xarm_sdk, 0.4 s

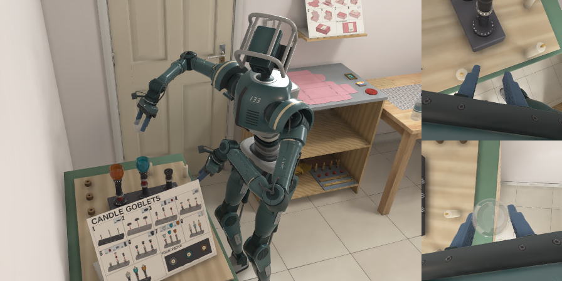R 444 -382 1042, 47 0 -88, 3 -100 1, 56. L 345 15 975, 39 -40 -83, -71 -71 1, 42. Base. Camera 1085 1216 2115, -45 -69 -56, -85 53 3
right.set_servo_cartesian([443.9, -382.3, 1041.9, 179.3, -28.1, 2.1])
right.set_gripper_position(430)
left.set_servo_cartesian([344.8, 14.5, 974.9, 179.4, -33.8, -44.8])
left.set_gripper_position(321)
base.move(0.0, 0.0, 0.0)

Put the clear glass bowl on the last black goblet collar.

right.set_servo_cartesian([439.7, -283.8, 1049.0, 180.0, -28.7, 16.8])
right.set_gripper_position(393)
left.set_servo_cartesian([344.9, 14.6, 974.8, 179.4, -33.8, -44.7])
base.move(0.0, 0.2, 0.0)
